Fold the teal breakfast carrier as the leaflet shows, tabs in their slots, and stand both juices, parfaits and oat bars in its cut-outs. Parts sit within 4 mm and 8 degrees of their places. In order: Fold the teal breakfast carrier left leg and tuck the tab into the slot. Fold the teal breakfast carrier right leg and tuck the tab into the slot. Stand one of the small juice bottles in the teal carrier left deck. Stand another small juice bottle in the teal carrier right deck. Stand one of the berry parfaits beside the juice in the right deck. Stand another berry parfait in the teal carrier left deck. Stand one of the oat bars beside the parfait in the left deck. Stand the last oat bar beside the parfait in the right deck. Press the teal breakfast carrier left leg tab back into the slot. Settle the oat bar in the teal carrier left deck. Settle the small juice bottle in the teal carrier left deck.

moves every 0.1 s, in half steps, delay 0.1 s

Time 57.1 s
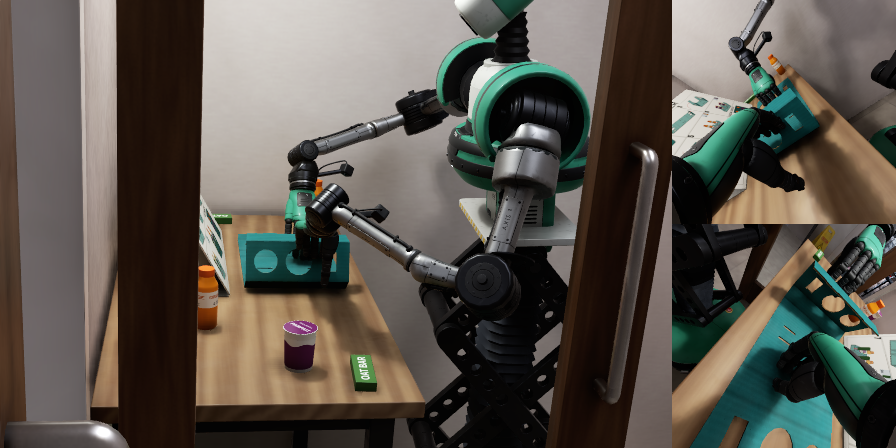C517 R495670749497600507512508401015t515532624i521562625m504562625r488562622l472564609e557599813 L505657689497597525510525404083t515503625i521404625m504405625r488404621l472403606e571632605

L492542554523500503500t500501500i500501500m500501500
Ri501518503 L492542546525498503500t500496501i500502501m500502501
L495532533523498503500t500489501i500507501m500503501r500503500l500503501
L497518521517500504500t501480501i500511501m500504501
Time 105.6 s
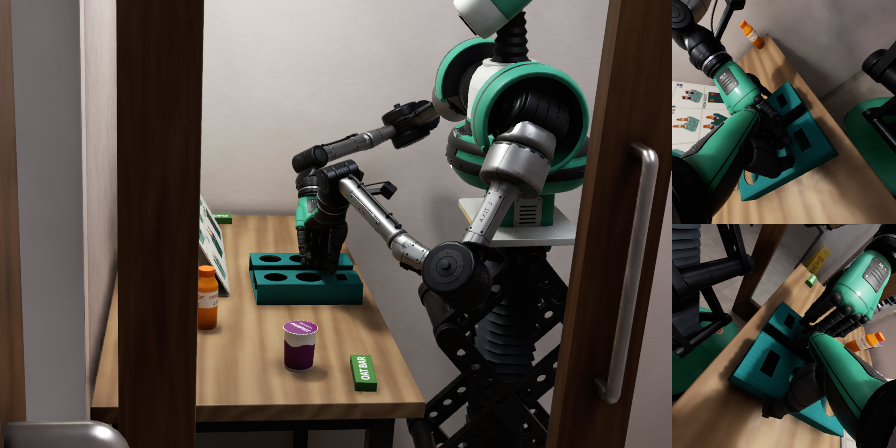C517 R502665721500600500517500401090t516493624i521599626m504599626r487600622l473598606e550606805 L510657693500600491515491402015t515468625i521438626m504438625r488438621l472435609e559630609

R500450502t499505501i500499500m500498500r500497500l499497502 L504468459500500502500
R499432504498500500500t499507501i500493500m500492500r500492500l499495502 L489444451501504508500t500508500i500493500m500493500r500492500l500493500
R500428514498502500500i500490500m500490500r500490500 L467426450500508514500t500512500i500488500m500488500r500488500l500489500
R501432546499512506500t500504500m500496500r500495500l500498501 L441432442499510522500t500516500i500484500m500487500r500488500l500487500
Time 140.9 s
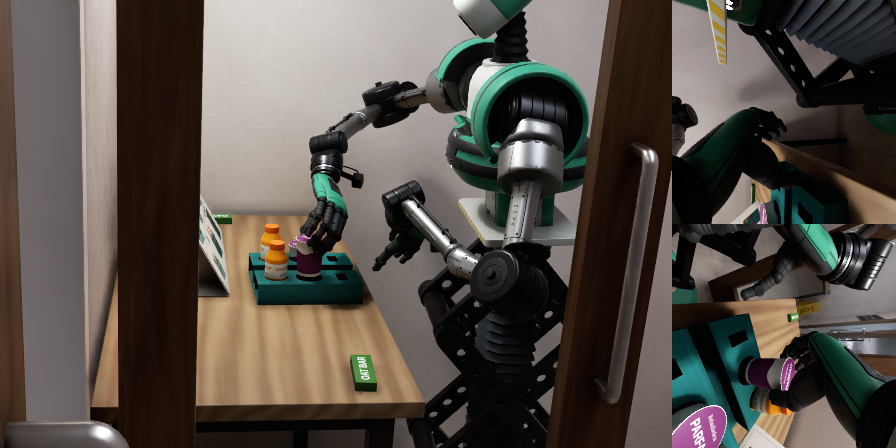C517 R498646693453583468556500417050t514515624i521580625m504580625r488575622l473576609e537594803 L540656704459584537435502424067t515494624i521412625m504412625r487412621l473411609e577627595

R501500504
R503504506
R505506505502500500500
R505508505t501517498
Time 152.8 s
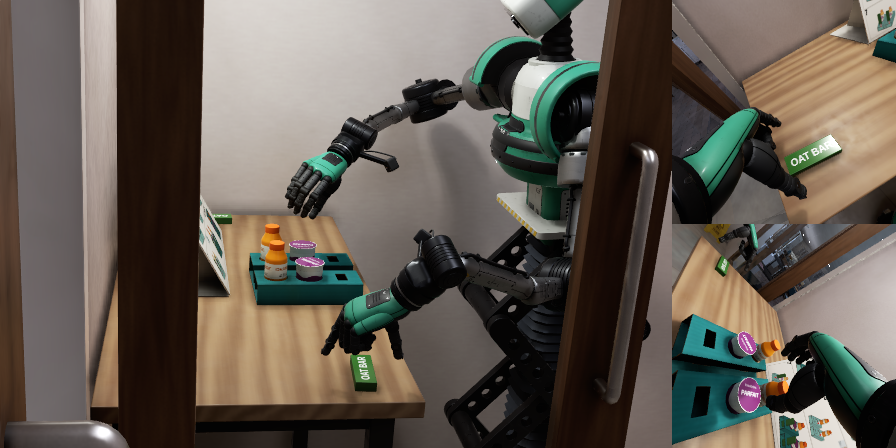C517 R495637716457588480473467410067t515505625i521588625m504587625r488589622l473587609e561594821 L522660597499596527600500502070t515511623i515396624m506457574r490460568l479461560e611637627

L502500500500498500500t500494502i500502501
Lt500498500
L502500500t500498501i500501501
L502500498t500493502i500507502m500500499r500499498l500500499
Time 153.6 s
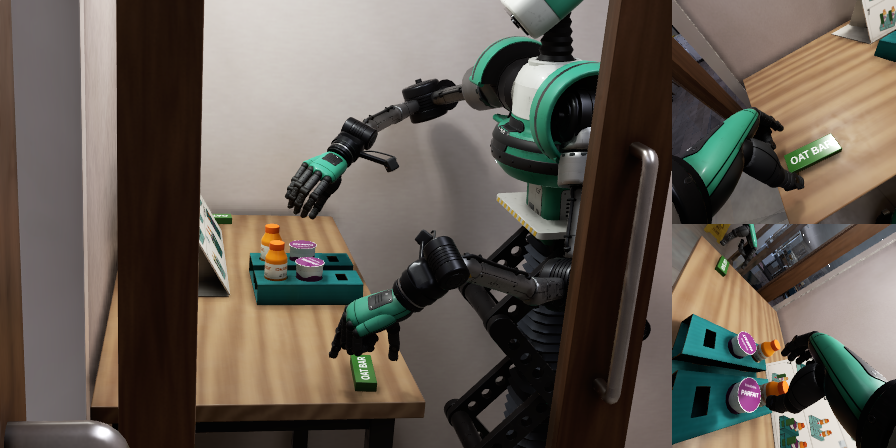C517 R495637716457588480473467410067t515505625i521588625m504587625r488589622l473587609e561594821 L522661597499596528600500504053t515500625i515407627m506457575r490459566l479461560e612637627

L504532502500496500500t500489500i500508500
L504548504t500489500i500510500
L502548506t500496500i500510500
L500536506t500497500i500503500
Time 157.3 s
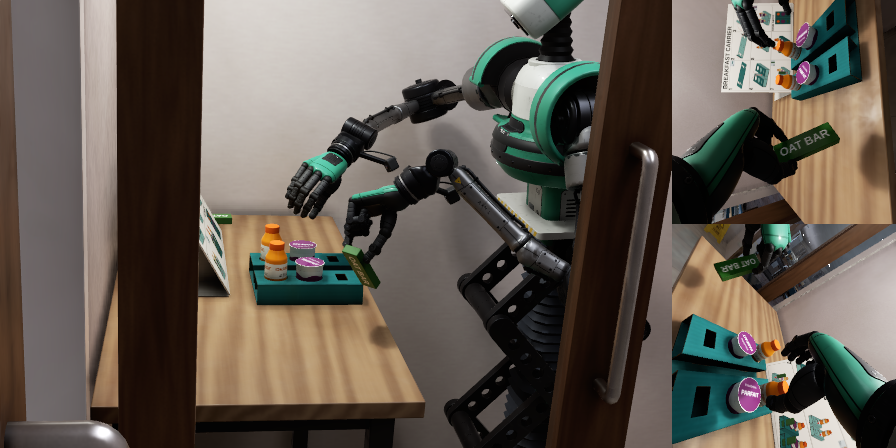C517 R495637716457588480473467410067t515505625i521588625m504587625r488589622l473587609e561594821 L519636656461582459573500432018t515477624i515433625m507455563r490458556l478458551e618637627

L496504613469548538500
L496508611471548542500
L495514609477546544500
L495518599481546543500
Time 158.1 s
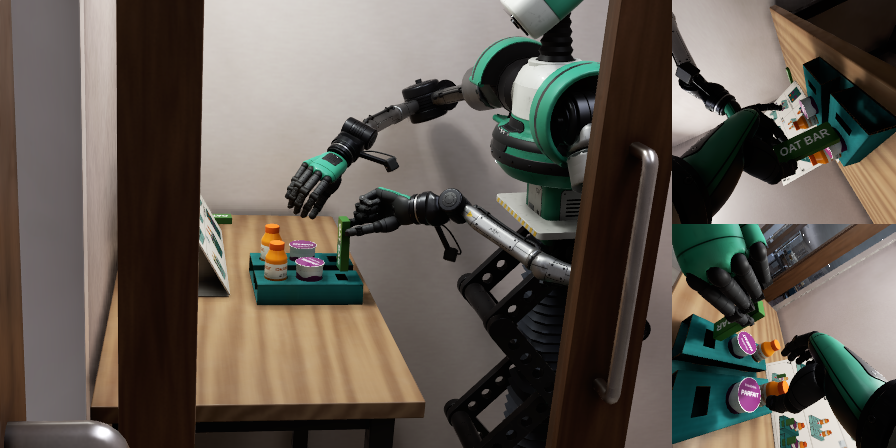C517 R495637716457588480473467410067t515505625i521588625m504587625r488589622l473587609e561594821 L517638697406529482519500402018t515477624i515433625m507455563r490458556l478458551e624635623

hold
hold
hold
hold
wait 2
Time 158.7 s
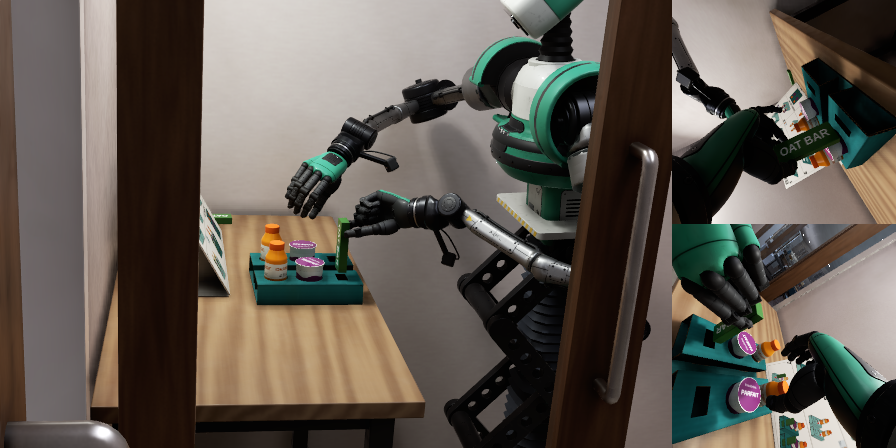C517 R495637716457588480473467410067t515505625i521588625m504587625r488589622l473587609e561594821 L517639697405528483518500402018t515477624i515433625m507455563r490458556l478458551e624635622

L500502500
L500506500500502500500
L502510500
L502510500500502500500
L502508500
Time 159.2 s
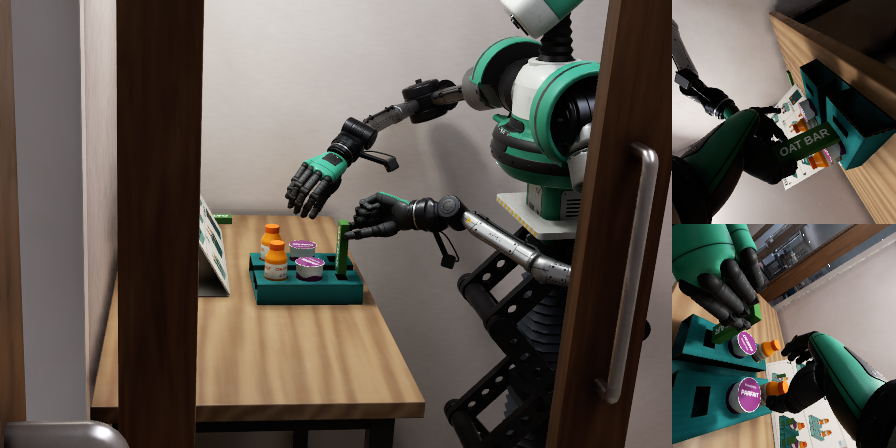C517 R495637716457588480473467410067t515505625i521588625m504587625r488589622l473587609e561594821 L517640697405528484517500401018t515477624i515433625m507455563r490458556l478458551e624635622

L500508502500502500500
L500510502
L500510500
L500508498
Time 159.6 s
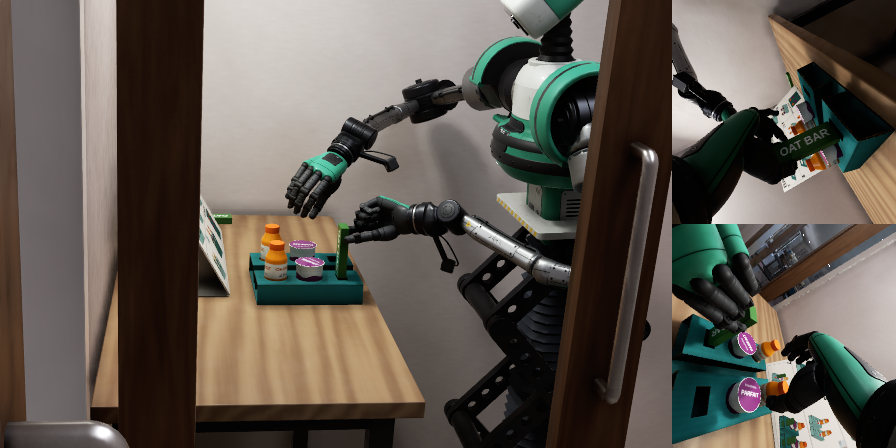C517 R495637716457588480473467410067t515505625i521588625m504587625r488589622l473587609e561594821 L517642697405528485516500401018t515477624i515433625m507455563r490458556l478458551e624635621

L500506500
L500508500
L500498500500500500500
hold
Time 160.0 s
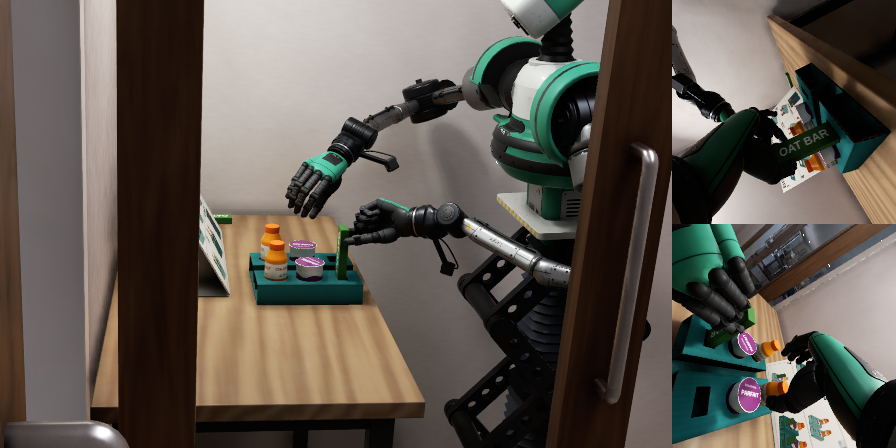C517 R495637716457588480473467410067t515505625i521588625m504587625r488589622l473587609e561594821 L517643697405527485516500401018t514477624i515433625m507455563r490458556l478458551e625635622

hold
L500500500
hold
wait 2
L502498500
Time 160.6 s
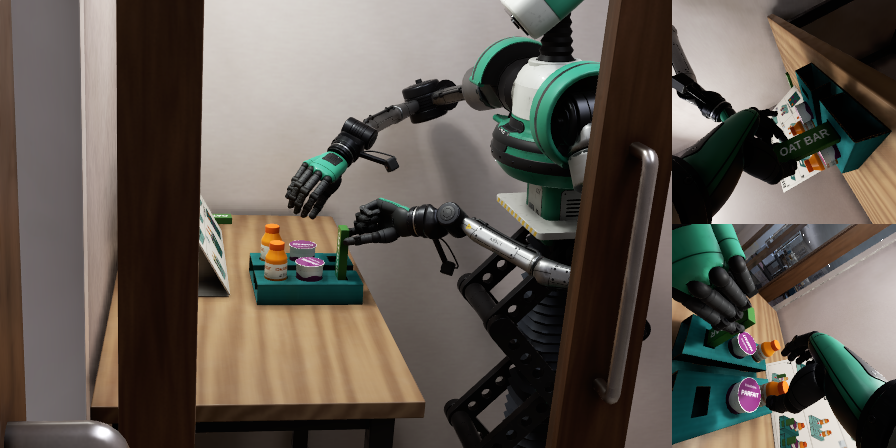C517 R495637716457588480473467410067t515505625i521588625m504587625r488589622l473587609e561594821 L517643697405527485516500401018t515477624i515433625m507455563r490458556l478458551e625635622

L504496500
L504496500
L502500500
L502504500
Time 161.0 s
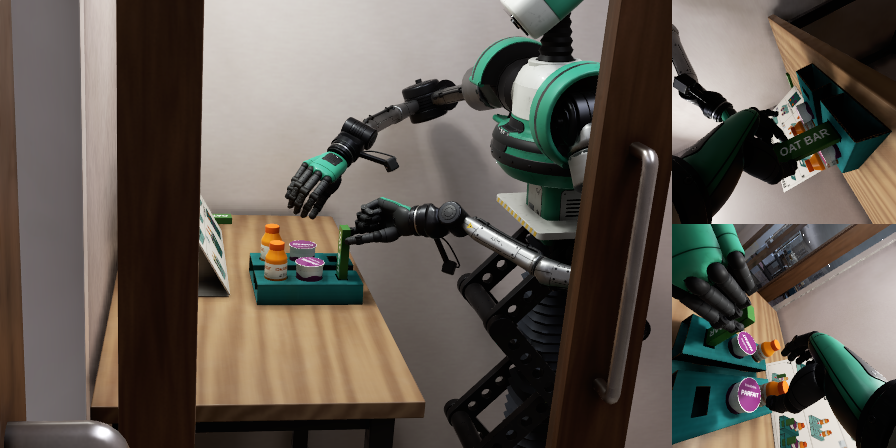C517 R495637716457588480473467410067t515505625i521588625m504587625r488589622l473587609e561594821 L518643697405527485516500401018t515477624i515433625m507455563r490458556l478458551e625634621

L500504500
L500504500
L500506500
L500508500
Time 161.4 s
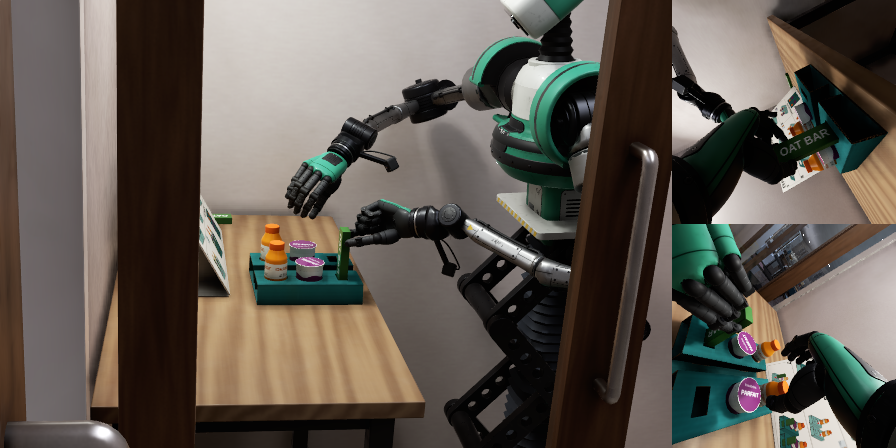C517 R495637716457588480473467410067t515505625i521588625m504587625r488589622l473587609e561594821 L518644697405527485516500401018t515477624i515433625m507455563r490458556l478458551e626634622

L500508500
L500508500
L500506500
hold
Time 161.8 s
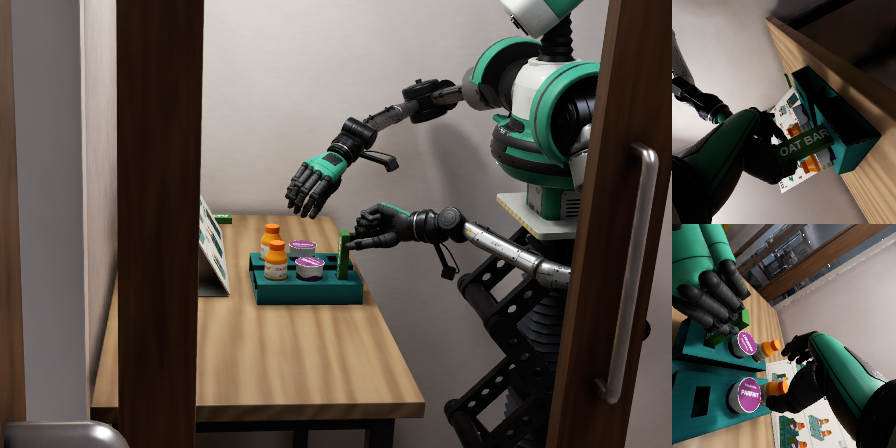C517 R495637716457588480473467410067t515505625i521588625m504587625r488589622l473587609e561594821 L517646697405527485516500401018t515477624i515433625m507455563r490458556l478458551e627635622

hold
hold
L500510500
L500522500
L500526500
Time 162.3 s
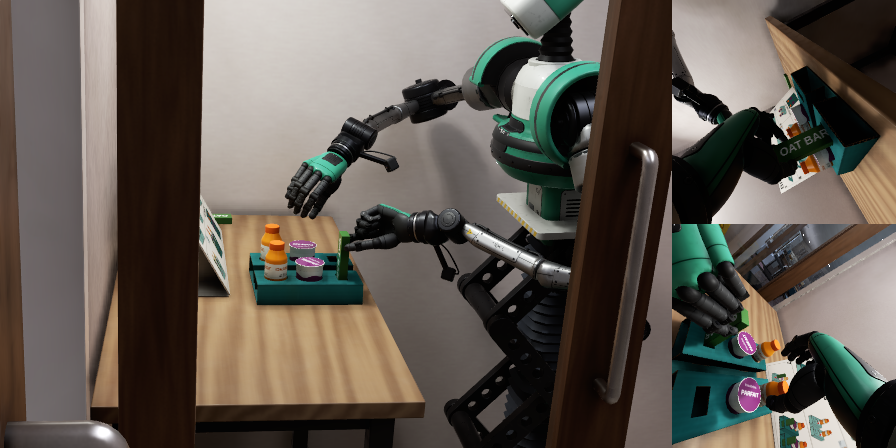C517 R495637716457588480473467410067t515505625i521588625m504587625r488589622l473587609e561594821 L517647697405527485516500401018t515477624i515433625m507455563r490458556l478458551e627635623

L500524500500500502500
L500524500
L500524500t501485497i502514496r500499500
L500514498t500495499i500505499r500499500
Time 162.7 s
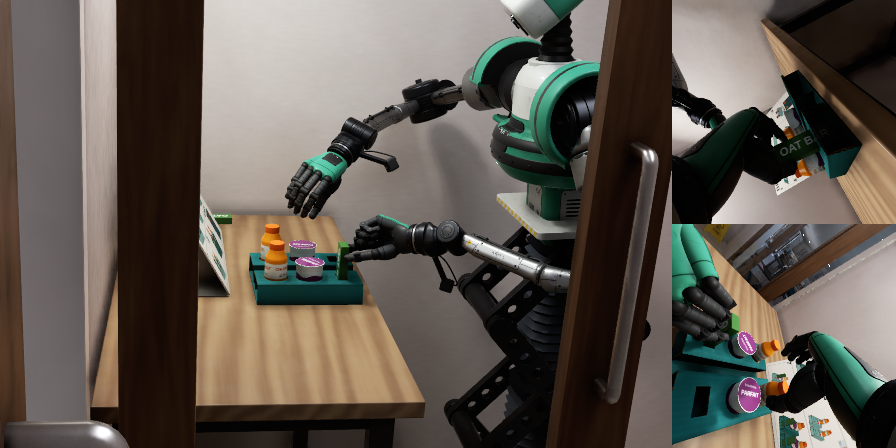C517 R495637716457588480473467410067t515505625i521588625m504587625r488589622l473587609e561594821 L517652698405527485516500401018t515477624i515433625m507455563r490458556l478458551e629636625

L502508498t501500500i500499500r500501500
Lt502501500r500501500
Lt502502500i501499500
Lt501503500i501499500
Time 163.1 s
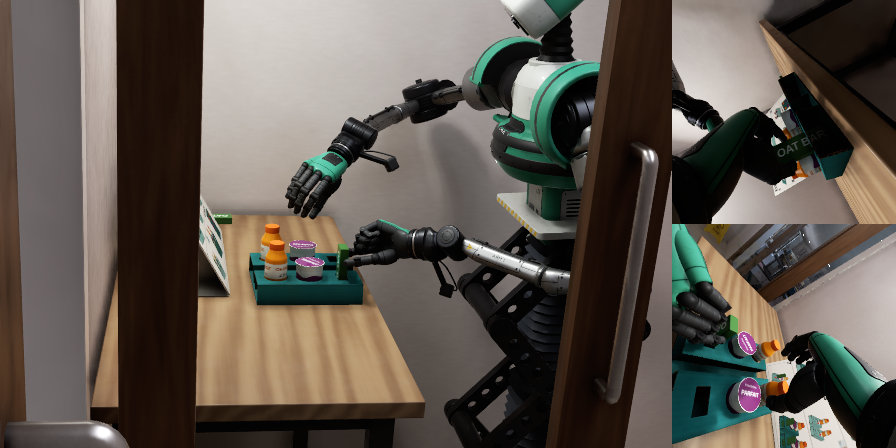C517 R495637716457588480473467410067t515505625i521588625m504587625r488589622l473587609e561594821 L517654697405527485516500401021t514478624i515430625m507455563r490458556l478458551e630636626

Lt500506500i500494500m500501502r500500501l500501501
Lt500507500i500491500m500501505r500502503l500500503
Lt500504500m500502507r500501506l500501504
Lm500501507r500501504l501502506
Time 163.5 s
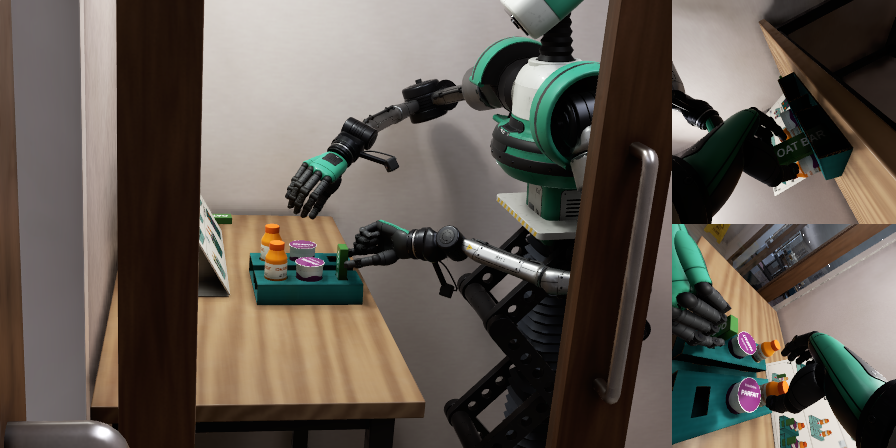C517 R495637716457588480473467410067t515505625i521588625m504587625r488589622l473587609e561594821 L517654697405527485516500401029t515484624i515425626m507456565r490459558l478458552e630636626

Lm500500506r500500503
L500500500r500500502l500500502
Lr500500502l500500502
Lr500500502
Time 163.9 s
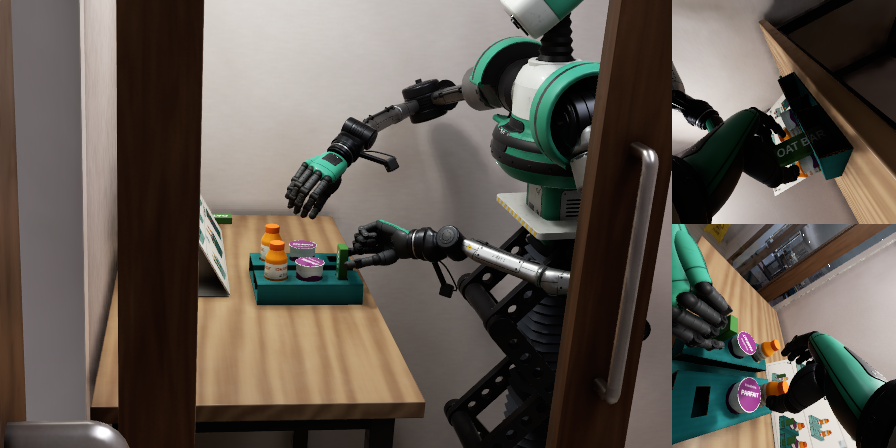C517 R495637716457588480473467410067t515505625i521588625m504587625r488589622l473587609e561594821 L517654697405527485516500401032t515485624i515421625m507456573r490460563l478460558e630636625

Lr500500502
Lr500500502
Ll501501501
Lm500500501
Rt500499500i499503501m500495499r500498500
Rt500493500i497509501m500478490r500484496l501495501
Rt500487500i495514500m501464472r501460479l504473498
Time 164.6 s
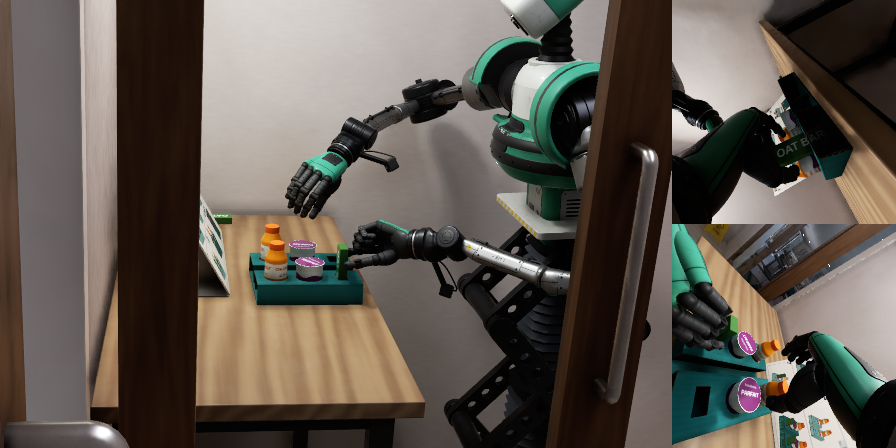C517 R495637716457588480473467410067t515504625i521590626m504584624r488587622l473587609e561594821 L517654697405527485516500401032t515485624i515421625m507456574r490460566l479461560e630636626

Rt500485499i495513498m502465460r502456455l507452477
Rt500490498i497508498m502480462r502473452l505460455
Rm501493478r501492469l502482458
hold
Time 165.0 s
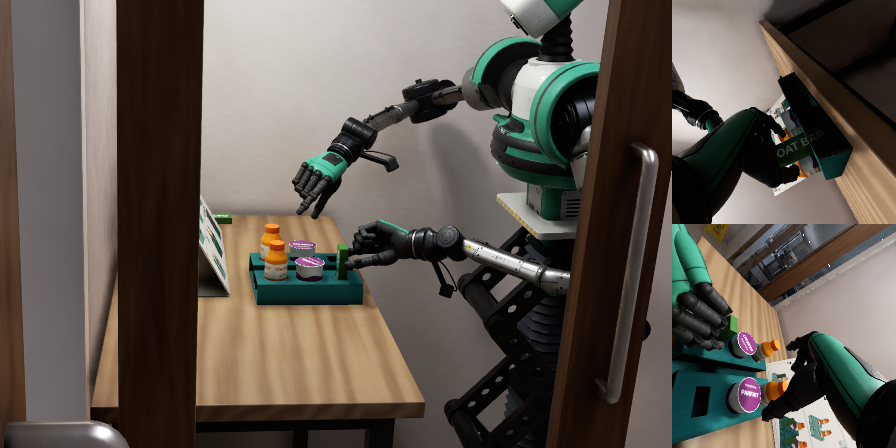C517 R495637716457588480473467410071t515489623i515605624m506544580r489540573l479536575e561594821 L517654697405527485516500401032t515485624i515421625m507456575r490460566l479461560e630636626

Rm500500497l500503492
R498498504500502498500t500507501i500498501r500500498l500501496 L502496500
R489494521500516494500t500513502i500492502 L508478501
R479490542497534488500t500515501i500489502 L514458503
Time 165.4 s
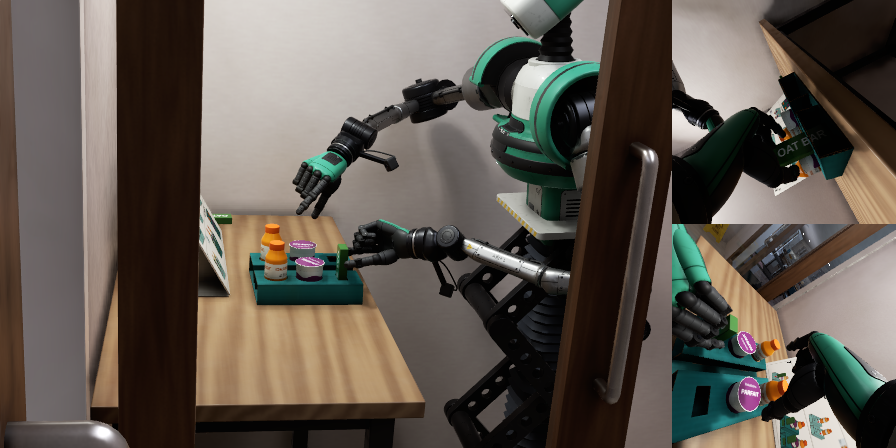C517 R495636717458589481471467410067t515492624i515604624m506544574r490540567l478539561e561593822 L518653697405527485516500401032t515485624i515421625m507456575r490460566l479461560e630636625

R468492564497550482500t500512500i500488501l501500499 L512444501502500496500
R459494579495560478500t500510500i500489500 L498436496503498490500
R454496583490564477500t500505500i500490500 L459440481506492472500
R454498585488566477500t500503500i500501500 L419450463511486453500e368490479
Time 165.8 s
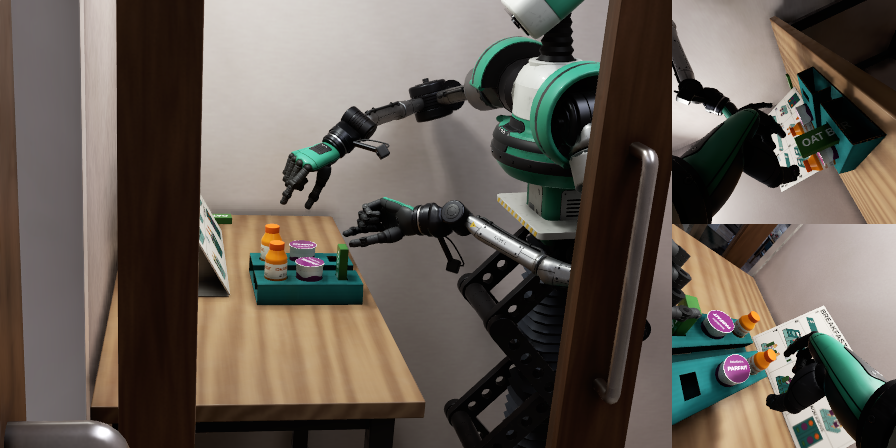C517 R488635732466594492435470430043t515508625i515588626m506544574r490540566l479539560e565594824 L518641697407533484517501401032t515485624i515421625m507456575r490460566l479461560e626634621

R452502589485566479500t500508500i500498500m500500499r500500499l500500499 L399462455512486445500e355482494
R450504594483566483500t500501500i500499500m500499500r501500500l500500499 L395474453514488445500e364474505
R449506600481566485500t500501500l501500500 L397482453518486445500e375468517
R451506602479566487500t500499500i500497500m500500501r500500501l500500501 L403488455520486446500e389464526
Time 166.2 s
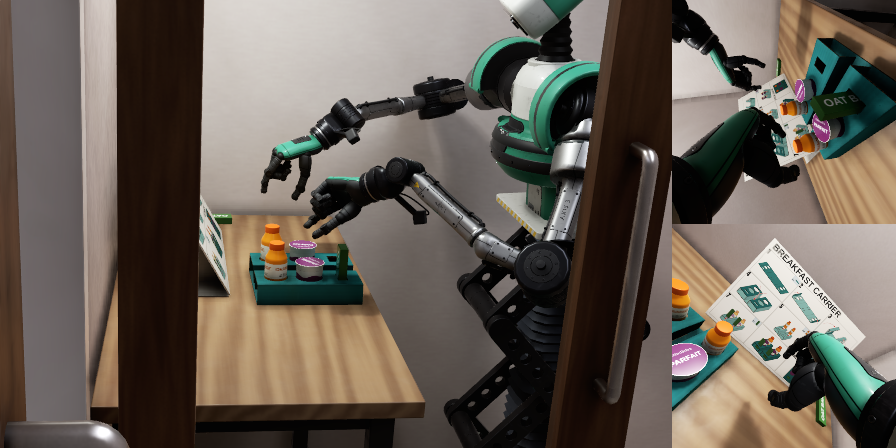C517 R478636752477597494407476473037t515512625i515586626m506543574r490540566l479539559e568593826 L497637687429567480527500404032t515485624i515421625m507456575r490460566l479461560e597630619

R451508602479564489500 L421496463517490455500
R449512604477564492500i500497500 L444504476514492467500
R451516602476566496500i500500499e498502498 L473506488509494483500
R453518599476566500500t500507499i500494499m500500498r500500498l501500498 L494502496504498496500
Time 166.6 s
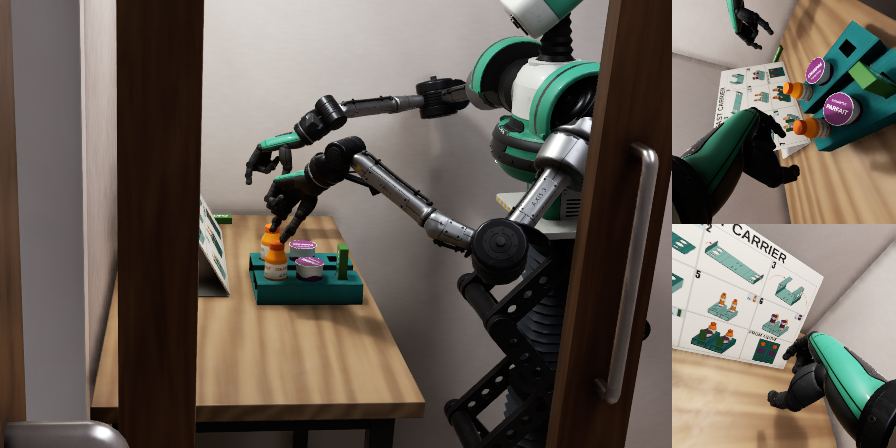C517 R467638775480597486404483525036t515512625i515583626m506544575r490540566l478539560e569592827 L482638681455588483534500406032t515485624i515421625m507456575r490460566l479461560e578623625

R454520593476564502500t500500499i500499500m500500499r500500499l501500500 L502500500500500500500
R456526589476564504500t500499500
R454532589476566508500m500500501r500500501
R454540587479566511500 L498500500
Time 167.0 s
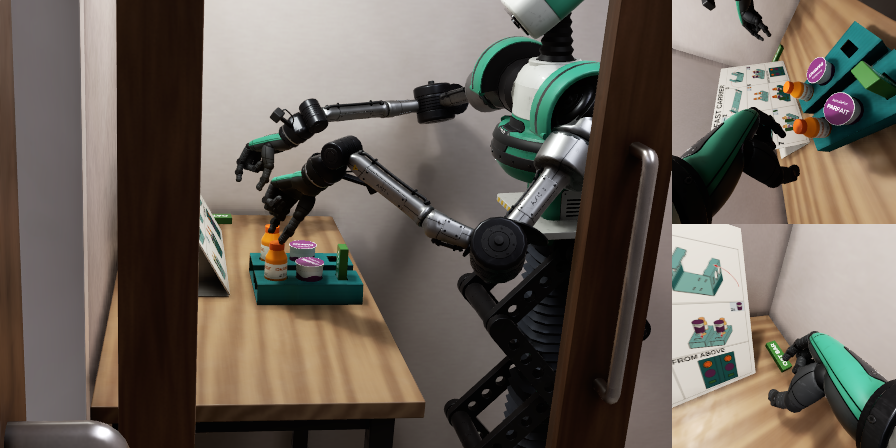C517 R457643795470593480428492569034t515513624i515581626m506544574r490540565l479539560e568595825 L482638680455588484535500406032t515485624i515421625m507456575r490460566l479461560e577623625

R453552581481564513500
R457562569483560515500e467536454
R467564544489546515500
R479556521495530510500
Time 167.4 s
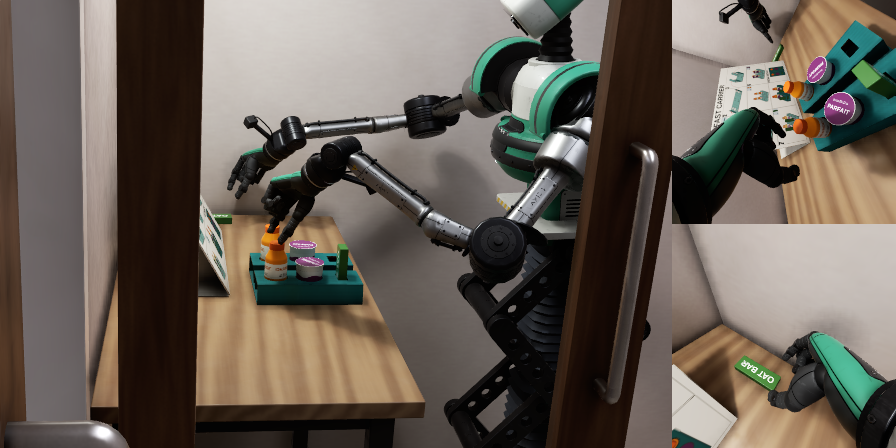C517 R447655812453587484467499594035t515512624i515581626m506544574r490540566l479539560e562603817 L482638680455588484535500406032t515485624i515421625m507456575r490460566l479461560e577623625

R490534507498516504500
hold
R500500498
hold
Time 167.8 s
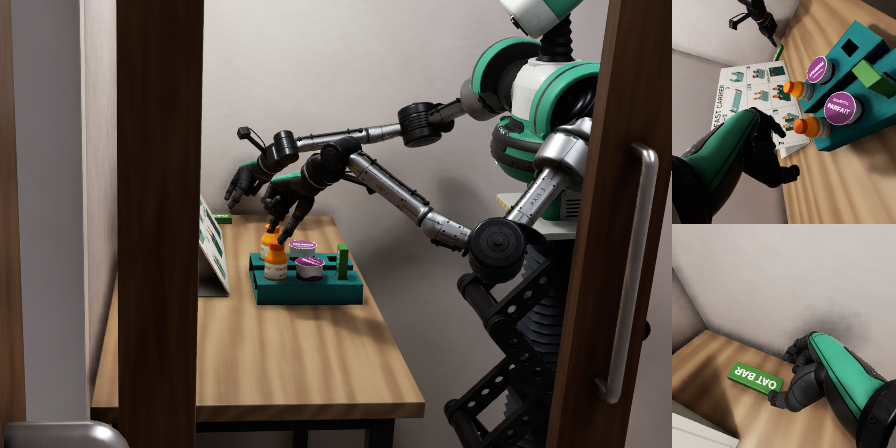C517 R445661814449585488477500597035t515512624i515581626m506544574r490540566l479539560e559607812 L482638680455588484535500406032t515485624i515421625m507456575r490460566l479461560e577623625

hold
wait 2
R498498498
hold
hold
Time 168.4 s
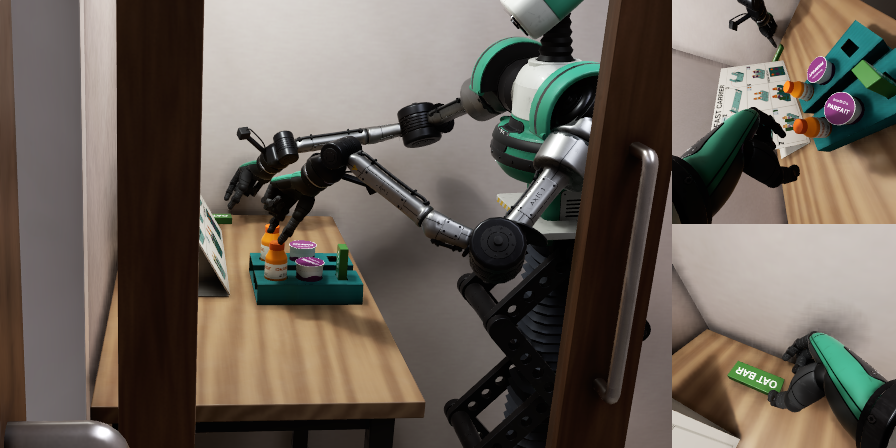C517 R445661814449585488477500597035t515512624i515581626m506544574r490540566l479539560e558607811 L482638680455588484535500406032t515485624i515421625m507456575r490460566l479461560e577623625

hold
R497510490498506502500t500503500i500498500l500500499
R493520480498510502500t500508499i500493499m500500498r500501498l500500498
R489532483500508500500t500501500i500499500m501500500r500501500l500500499
R487536493t500506500i500495500m500500499r500500499
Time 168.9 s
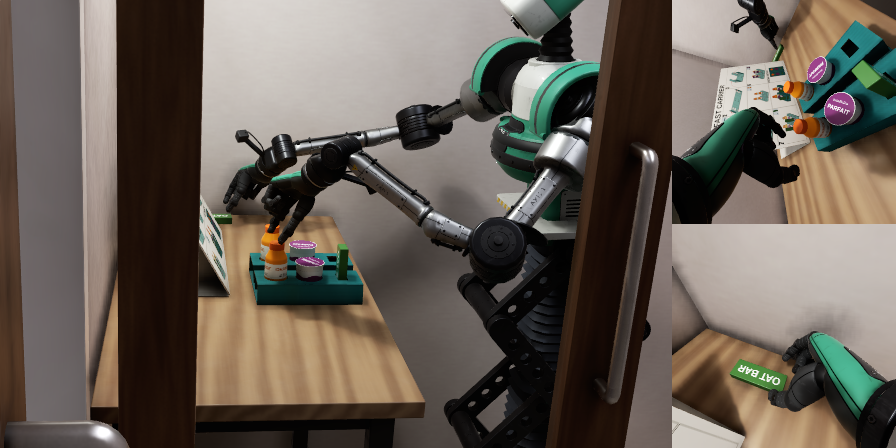C517 R444663812448585489480501598030t515516624i515579625m506544574r490540566l479539559e557608808 L482638680455588484535500406032t515485624i515421625m507456575r490460566l479461560e577623625

R490536497t500498500i500501500m500500501r500500501l500500501
R494530498t500499500
R498516498r500500501
hold
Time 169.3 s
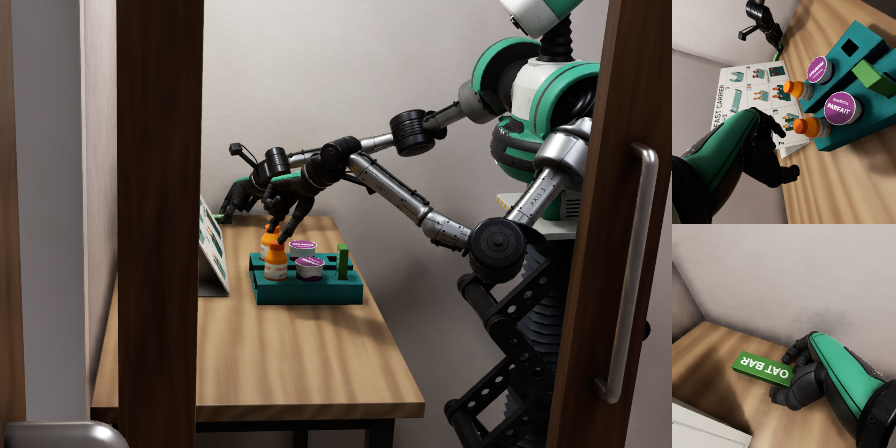C517 R442671811448585490482500598028t515517624i515577625m506544574r490540566l479539559e554610802 L482638680455588484535500406032t515485624i515421625m507456575r490460566l479461560e577623625

R500500500
Rt500503500i500497500
Rt500505500i500495500
hold
Rt500504500i500496500
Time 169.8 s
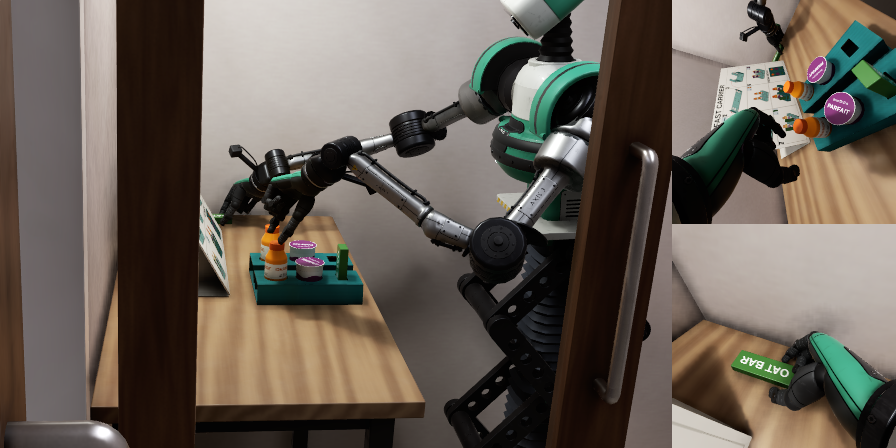C517 R441671811448585490482500598026t516518624i515575625m506544574r490540566l479539560e553610802 L482638680455588484535500406032t515485624i515421625m507456575r490460566l479461560e577623625

Rt499504500i499496500
Rt499504500i499496500
Rt499504500i500495500
Rt499504500i501500500
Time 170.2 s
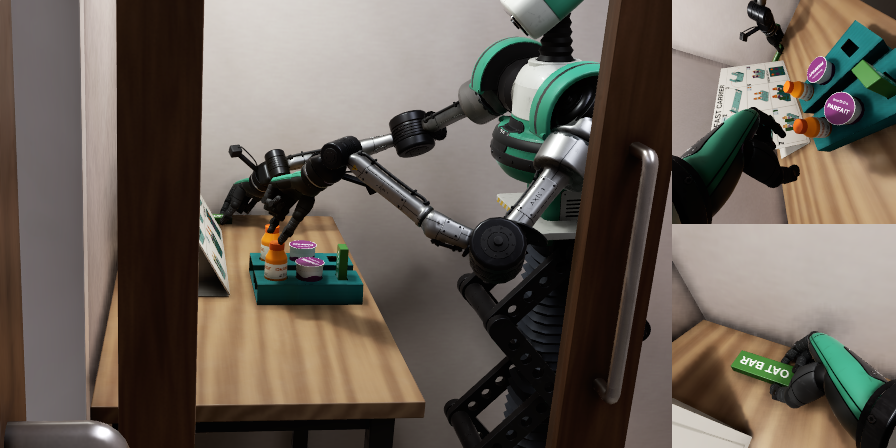C517 R441671811448585490482500598019t516523625i515571625m506544574r490540566l479539560e553610802 L482638680455588484535500406032t515485624i515421625m507456575r490460566l479461560e577623625

Rt500504499i501496499
Rt500511497i501489497m500500498r500500498l500500498
Rt501517495i502482495m500500497r500500497l501500497
Rt501515496i502484496m500500497
Rt500508498i501491498m500500497r500500497l501501497
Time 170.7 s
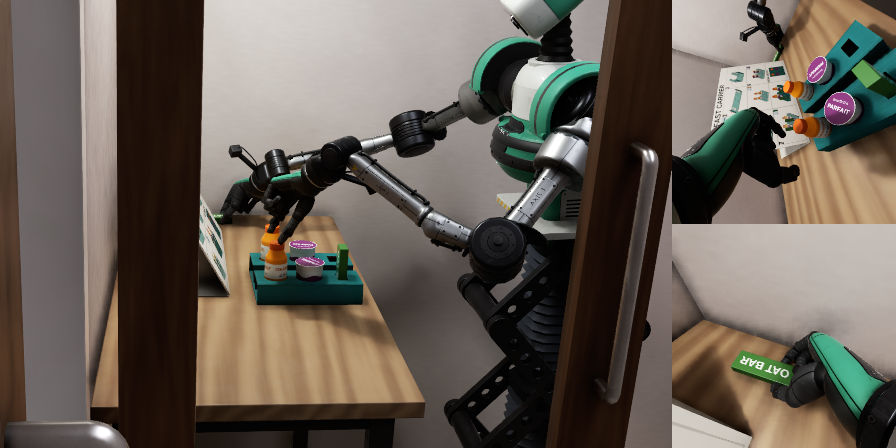C517 R441671811448585490482500598017t516525624i515569625m506544572r490540564l479539558e553610802 L482638680455588484535500406032t515485624i515421625m507456575r490460566l479461560e577623625

Rt500506499i501492499m500500497r500500497
Rm500500497r500500497l500500498
Ri501492499m500500497r500500497l500500498
Rm500500497l500500498
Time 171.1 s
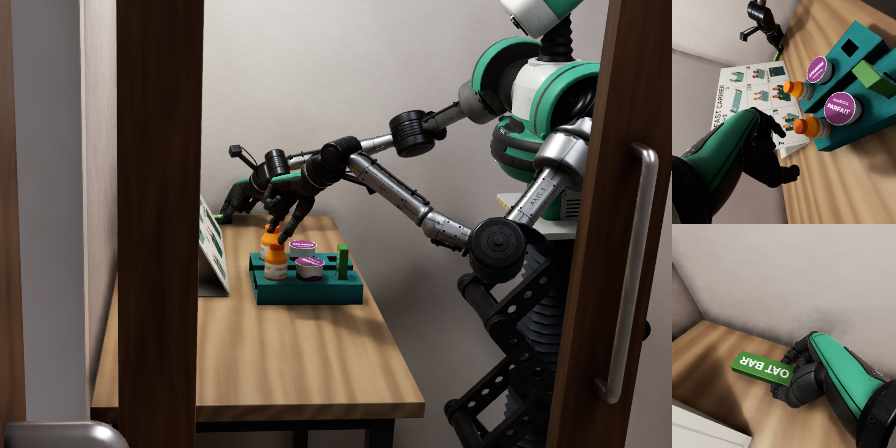C517 R441671811448585490482500598018t516524624i515569625m506544568r490540560l479540555e553610802 L482638680455588484535500406032t515485624i515421625m507456575r490460566l479461560e577623625

Rm500500497r500501497l500501498
hold
Rm500501498l500501499
Rm500501498r499501499l500501499
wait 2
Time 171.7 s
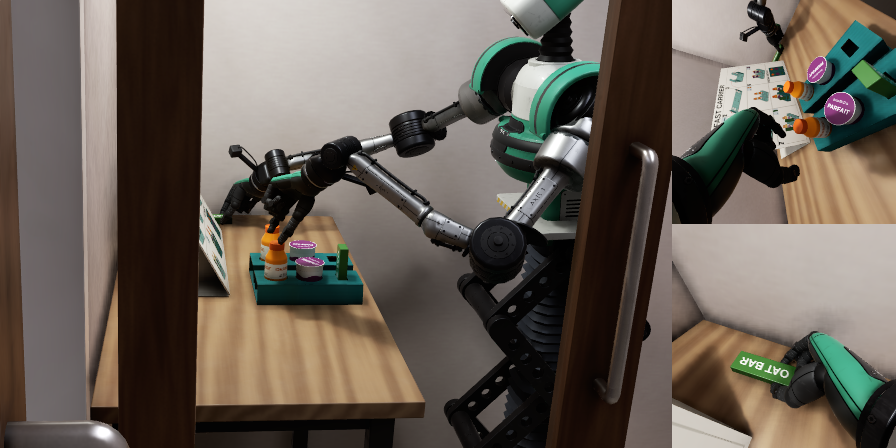C517 R441671811448585490482500598018t516524624i515569625m506545563r490542557l478541552e553610802 L482638680455588484535500406032t515485624i515421625m507456575r490460566l479461560e577623625

R510474495500498500500r500501499
R519444491502494498500
R531422486503478490500t501509498e528468562 L502498500
R538414473507460479500t502511498i501490498
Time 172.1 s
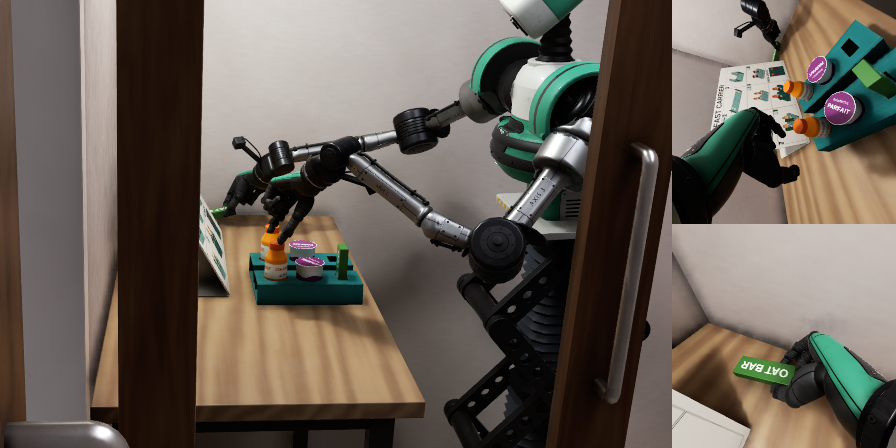C517 R444664809450586489478500598018t515524624i515569625m506545563r490542556l478541551e556609806 L482638680455588484535500406032t515485624i515421625m507456575r490460566l479461560e577623625

R547418459510446473500t502513497i501488497
R552428444514438471500t502514497i502486496
R550440440518434473500t501515496i502485495
R548450439522432474500t501517495i502483495
